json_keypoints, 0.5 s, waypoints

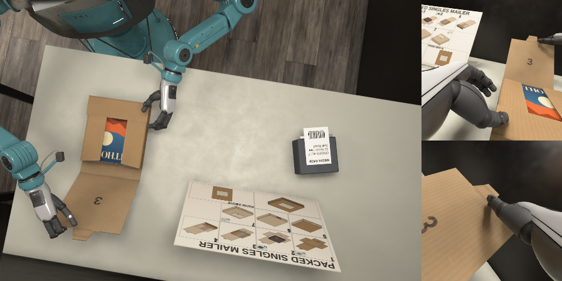R 741 -241 128, 49 1 -87, 87 1 49, 0, tips 64 95 80, 23 73 101, 5 74 107. L 515 66 55, 24 -79 -57, -97 -15 -21, 45, tips 16 -17 125, 21 -77 125, 4 -77 125. Base. Camera 723 209 1160, -7 2 -100, 29 96 0
{"right": {"points": [682.5, -241.2, 232.6, 732.2, -240.7, 122.9, 749.6, -240.4, 132.6], "thumb": [64.2, 95.2, 79.8], "index": [22.7, 72.9, 101.2], "middle": [5.0, 74.4, 107.0]}, "left": {"points": [486.0, 160.9, 123.3, 483.9, 61.6, 48.6, 546.5, 71.3, 62.0], "thumb": [16.1, -17.0, 124.6], "index": [21.3, -76.7, 125.2], "middle": [4.4, -76.5, 125.2]}, "base": [0.0, 0.0, 0.000]}

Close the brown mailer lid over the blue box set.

{"right": {"points": [601.8, -216.8, 305.6, 634.7, -206.6, 190.2, 652.4, -200.9, 197.5], "thumb": [64.6, 95.5, 79.9], "index": [22.7, 70.9, 100.4], "middle": [5.0, 74.4, 106.9]}, "left": {"points": [487.0, 159.4, 118.6, 485.7, 60.8, 43.0, 548.0, 70.6, 56.7], "thumb": [7.9, -16.9, 123.9], "index": [21.3, -77.1, 125.1], "middle": [4.4, -75.9, 125.4]}}
